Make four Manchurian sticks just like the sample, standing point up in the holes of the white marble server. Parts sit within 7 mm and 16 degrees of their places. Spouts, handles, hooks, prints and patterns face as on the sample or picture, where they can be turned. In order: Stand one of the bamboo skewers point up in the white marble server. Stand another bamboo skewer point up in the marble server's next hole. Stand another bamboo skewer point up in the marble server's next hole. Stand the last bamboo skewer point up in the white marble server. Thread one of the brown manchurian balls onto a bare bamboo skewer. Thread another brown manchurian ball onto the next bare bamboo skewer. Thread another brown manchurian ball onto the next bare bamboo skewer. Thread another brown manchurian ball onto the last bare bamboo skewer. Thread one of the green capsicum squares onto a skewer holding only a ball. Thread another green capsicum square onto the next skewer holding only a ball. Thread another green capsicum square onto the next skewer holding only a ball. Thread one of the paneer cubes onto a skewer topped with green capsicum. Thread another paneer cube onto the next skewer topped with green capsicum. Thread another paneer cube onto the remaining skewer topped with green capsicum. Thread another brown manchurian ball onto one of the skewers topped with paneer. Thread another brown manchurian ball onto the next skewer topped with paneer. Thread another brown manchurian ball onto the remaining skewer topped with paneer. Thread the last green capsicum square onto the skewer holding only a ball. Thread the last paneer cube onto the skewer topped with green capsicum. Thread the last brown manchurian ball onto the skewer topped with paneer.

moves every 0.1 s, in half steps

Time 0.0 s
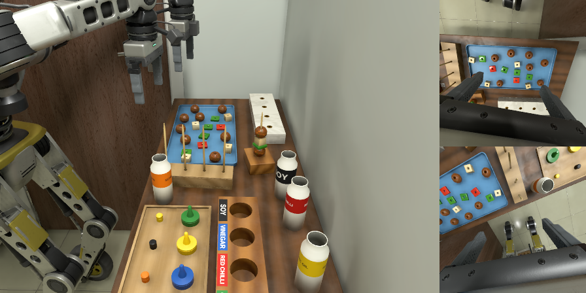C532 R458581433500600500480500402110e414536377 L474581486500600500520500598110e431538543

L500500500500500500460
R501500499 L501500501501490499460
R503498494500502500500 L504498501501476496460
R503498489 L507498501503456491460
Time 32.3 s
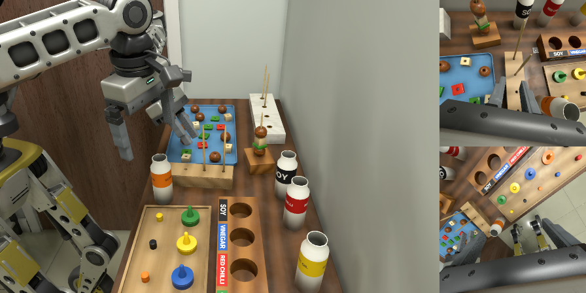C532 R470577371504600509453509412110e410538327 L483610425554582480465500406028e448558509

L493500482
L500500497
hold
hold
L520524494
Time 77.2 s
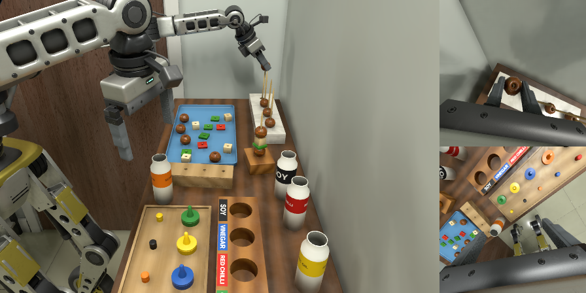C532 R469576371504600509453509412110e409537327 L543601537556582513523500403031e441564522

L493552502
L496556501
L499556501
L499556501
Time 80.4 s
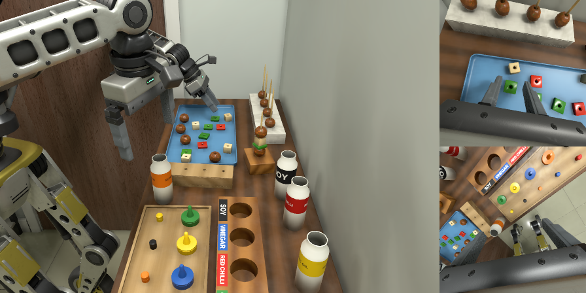C532 R470577371503600509453509412110e409537327 L498626508557582494490500401041e406564547

hold
L503518500
L504536499
L501540499
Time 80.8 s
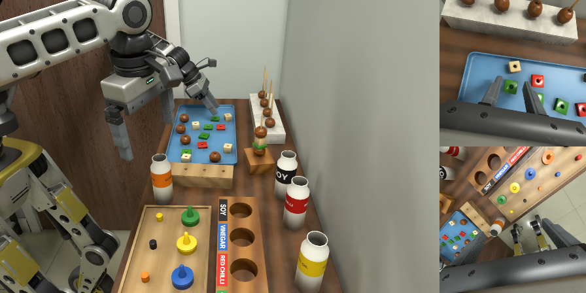C532 R470577371504600509453509412110e409537327 L498630508557582494490500401041e407565547

L501532501
L500526500
L500518500
L500510500
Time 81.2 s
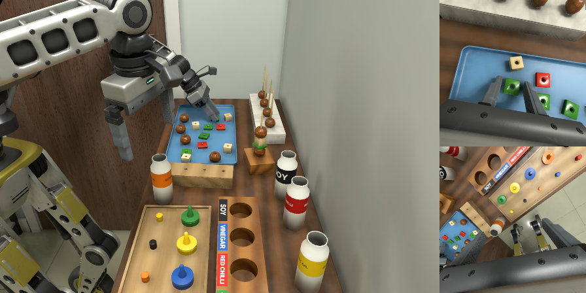C532 R470577371504600509453509412110e409537327 L498636508557582494490500401041e408567546

hold
hold
hold
L500498500500502500484
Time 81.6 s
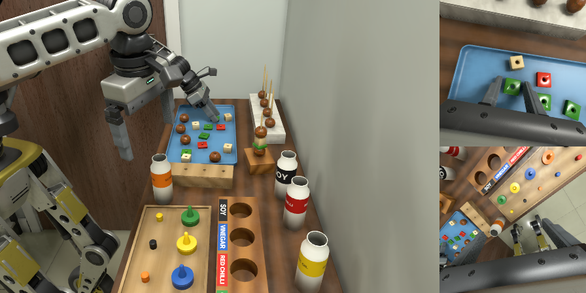C532 R470577371504600509453509412110e409537327 L498636508557582494490500401040e409567546

hold
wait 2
L500500500500500500496
hold
L500488500
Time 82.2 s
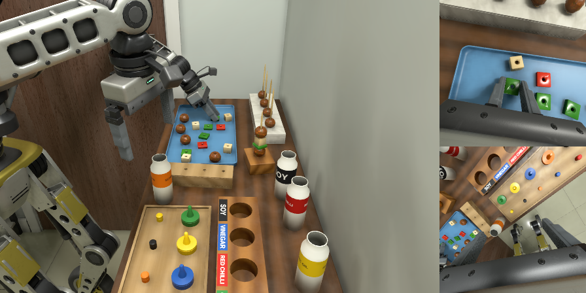C532 R470577371504600509453509412110e409537327 L498636508557582494489500401028e408567546

L500464500
L507440496
L518426484
L532420473
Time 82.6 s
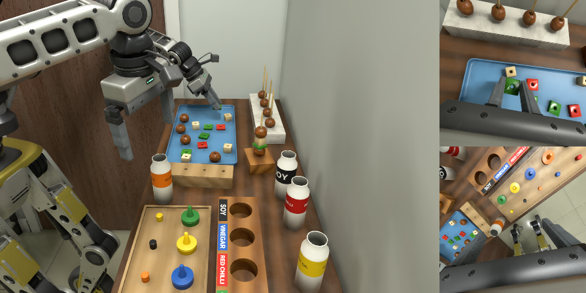C532 R470577371504600509453509412110e409537327 L501622505557582494489500401028e408565546

L546424461e546504481
L554430455500496500500e562502471
L560436452500490500500
L561440448500488500500
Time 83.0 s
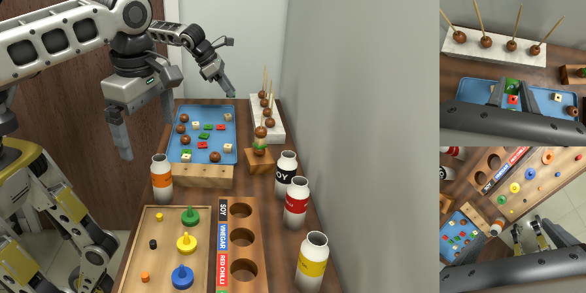C532 R470577371504600509453509412110e409537327 L513607495557582496493500400028e420566540

L563440447500486500500
L563440450501484499500
L561442451501484499500
L556446454500484500500
